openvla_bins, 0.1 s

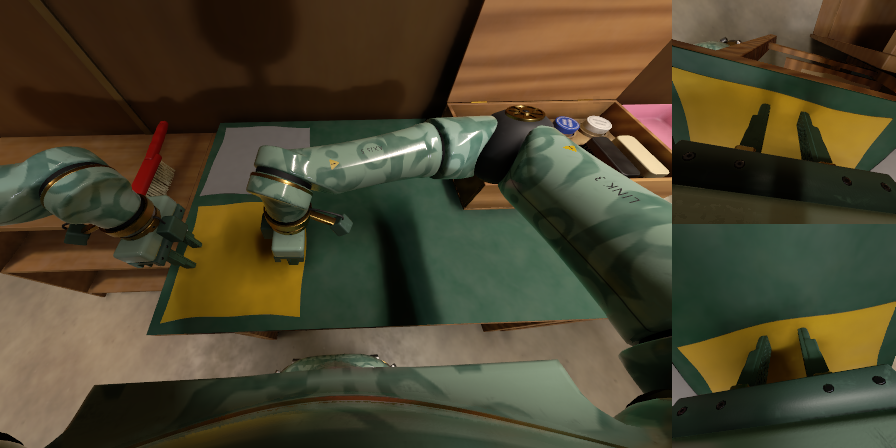R -86 53 457, -10 52 85, 5 85 -52, 34. L -293 60 453, 10 51 86, -4 -86 51, 34. Base. Head -3 60. Camera 1197, 0 -50 -87

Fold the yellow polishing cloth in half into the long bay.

128 128 129 128 128 128 79 128 129 129 128 128 128 79 128 128 128 128 128
